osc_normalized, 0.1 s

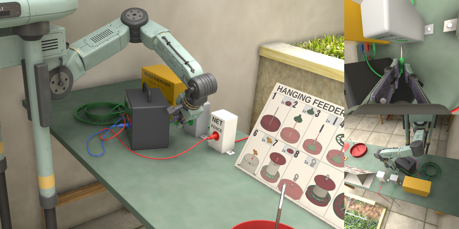R 590 -226 856, 29 57 -77, -17 -76 -63, 13. Base. Camera -449 -1056 1465, 71 58 -40, 65 -76 5

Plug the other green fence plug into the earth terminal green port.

[0.003, 0.005, -0.011, 0.001, -0.001, 0.020, 1.00, 0.000, 0.000, 0.000]
